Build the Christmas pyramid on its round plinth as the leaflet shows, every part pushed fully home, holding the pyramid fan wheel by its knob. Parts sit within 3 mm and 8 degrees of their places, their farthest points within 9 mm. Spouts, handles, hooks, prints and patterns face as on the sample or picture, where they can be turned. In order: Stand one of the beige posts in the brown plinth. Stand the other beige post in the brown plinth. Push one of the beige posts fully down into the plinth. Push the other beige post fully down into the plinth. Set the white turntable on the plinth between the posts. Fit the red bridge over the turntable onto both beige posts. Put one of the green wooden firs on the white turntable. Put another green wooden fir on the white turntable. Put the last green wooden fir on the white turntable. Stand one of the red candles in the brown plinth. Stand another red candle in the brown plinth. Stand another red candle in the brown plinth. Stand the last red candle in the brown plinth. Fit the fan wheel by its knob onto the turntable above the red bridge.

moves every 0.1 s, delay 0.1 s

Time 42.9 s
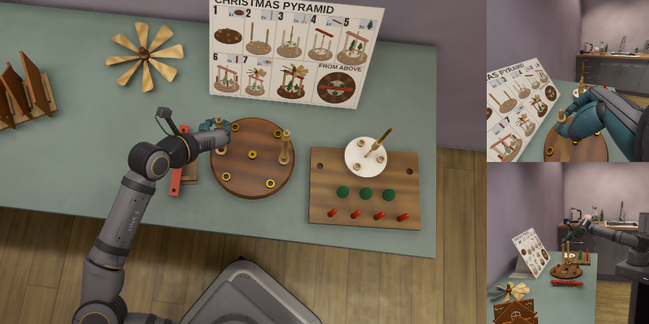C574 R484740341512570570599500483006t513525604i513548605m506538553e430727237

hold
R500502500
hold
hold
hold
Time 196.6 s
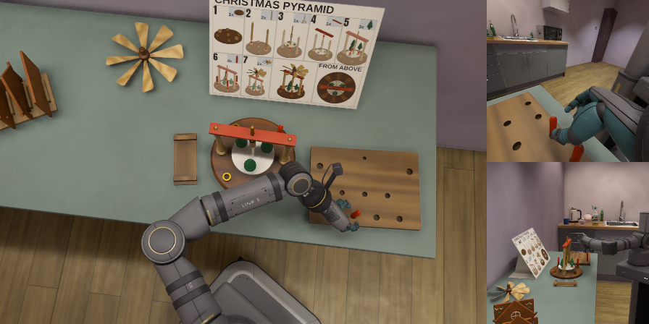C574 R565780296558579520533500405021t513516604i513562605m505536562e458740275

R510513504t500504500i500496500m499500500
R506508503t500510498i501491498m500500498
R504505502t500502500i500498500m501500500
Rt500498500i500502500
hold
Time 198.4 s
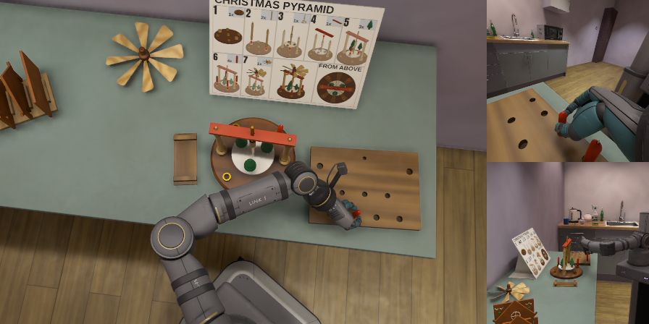C574 R568784297558579520533500405005t513526604i513551605m506536562e461742276

Rt500501500i500499500
Rt500505498i501495498m500500499
R499500500t501509497i502491496m500500497
Rt501510497i502490496
Rm500500497
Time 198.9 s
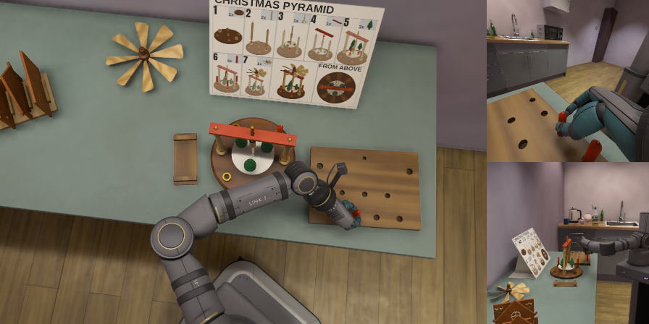C574 R568784297558579520533500405003t513527604i514549605m506536561e461742276

Rm500500497
hold
Rm500500497
hold
hold
Ri501492497m500500498
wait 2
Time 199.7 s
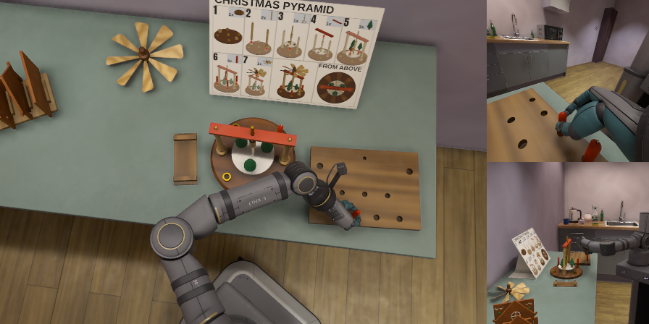C574 R568784297558579520533500405003t513527604i514549605m506537555e461742276

R500494500m500501498
R500488500e499497500
R498479499e497495499
R495471498
R488464496500501500500
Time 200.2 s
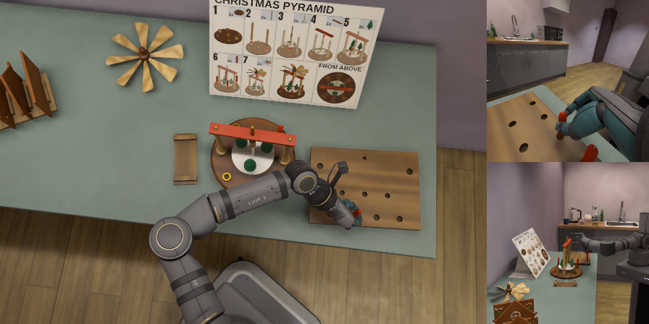C574 R568778296558579520533500406004t513527604i514549605m506538553e460740276

R482459493
R475456490500502500500
R471456489500503500500
R470461490
R470467493499503500500
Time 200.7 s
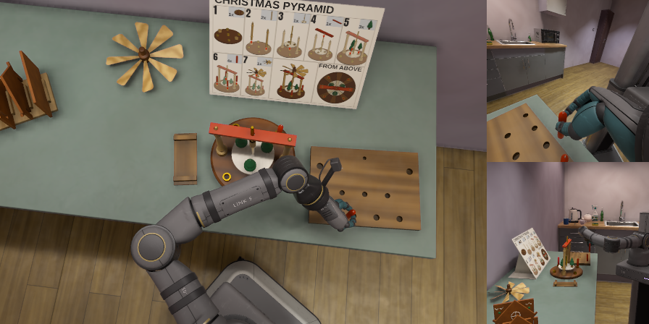C574 R558760293559579519530500405003t513527604i514549605m506538553e452733271

R472475498
R476483502500502500500
R484491503
R492496502500501500500
Rt502510497
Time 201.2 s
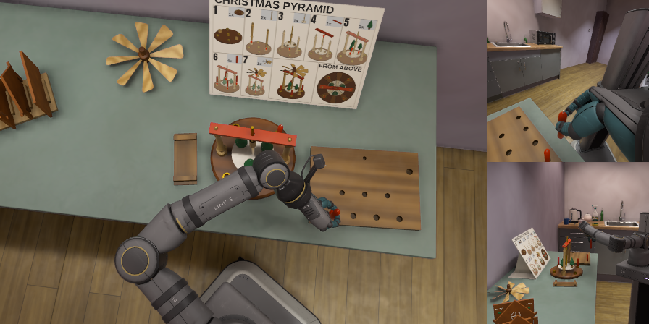C574 R549753292559579517528500404003t513527604i514549605m506538553e447731266

hold
hold
hold
hold
B505502500
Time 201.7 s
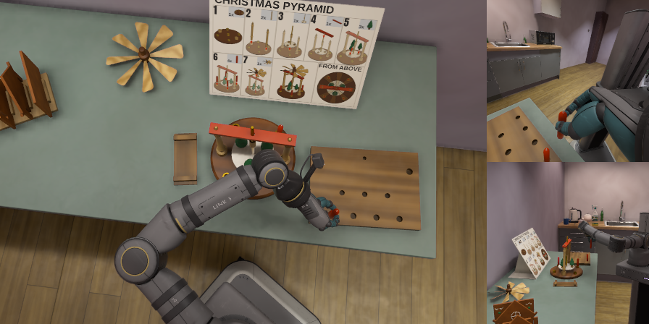C574 R548753292559579517528500404003t514528604i514549605m506538553e447731266

B515505500
B527508500
B537511500
B546513500
B553516500
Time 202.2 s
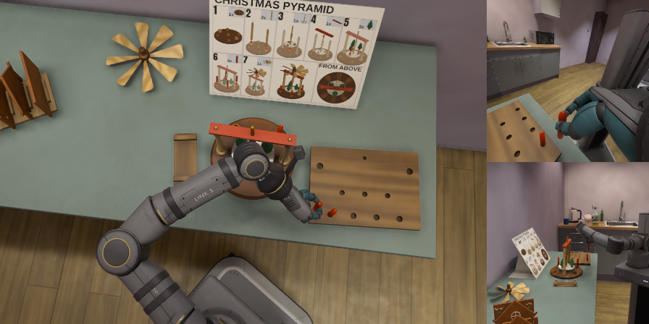C574 R534753299559579517528500404003t514528604i514550605m506538553e432731273

B559518500
B563519500
B565519500
B565520499
B563519499
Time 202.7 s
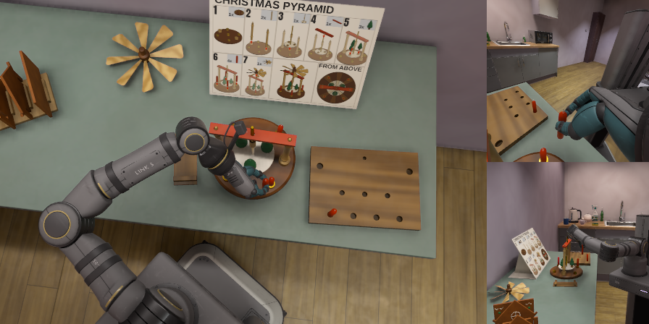C574 R503753313559579517528500404003t514528604i514550605m506538553e401731287

B560518500
B554516500
B547514500
B538512500
B528509500
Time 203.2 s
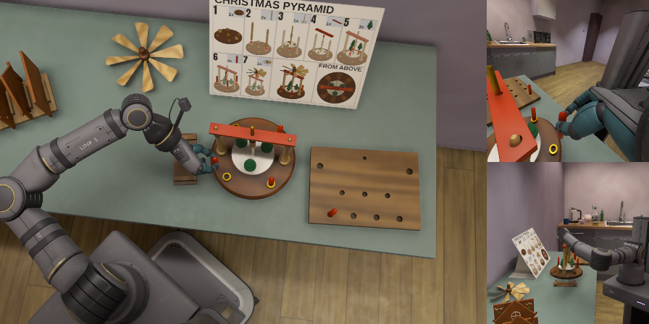C574 R477753325559579517528500404003t514528604i514550605m506538553e376731299

B517505500
hold
hold
hold
hold
